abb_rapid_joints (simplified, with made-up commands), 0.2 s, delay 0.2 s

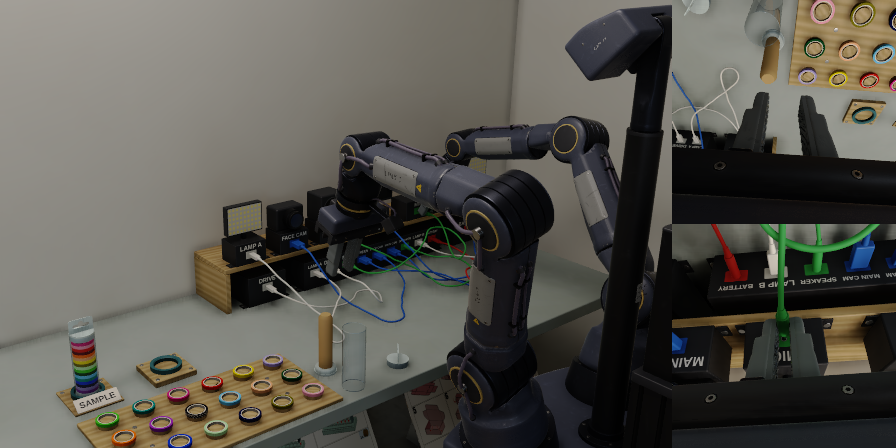R joints -4 41 -8 62 -17 45 2, 705 -268 939, 53 0 -85, 0 100 -1, 9. L joints -1 -18 4 108 -20 74 4, 338 290 1047, 31 -1 -95, 1 100 0, 25. Torso joints 398. Base. Camera -702 1105 1593, 74 -58 -34, -61 -79 0
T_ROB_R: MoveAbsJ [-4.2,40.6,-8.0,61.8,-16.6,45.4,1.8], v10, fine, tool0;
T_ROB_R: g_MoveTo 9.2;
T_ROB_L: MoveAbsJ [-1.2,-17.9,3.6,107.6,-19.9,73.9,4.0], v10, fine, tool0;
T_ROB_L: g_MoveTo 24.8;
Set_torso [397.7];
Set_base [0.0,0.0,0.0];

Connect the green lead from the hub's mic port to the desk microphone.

T_ROB_R: MoveAbsJ [-3.6,42.5,-7.5,58.5,-16.1,46.6,1.2], v80, fine, tool0;
T_ROB_R: g_MoveTo 0.0;
T_ROB_L: MoveAbsJ [-1.2,-17.8,3.5,107.5,-19.9,73.9,4.0], v10, fine, tool0;
Set_base [0.0,0.1,0.0];
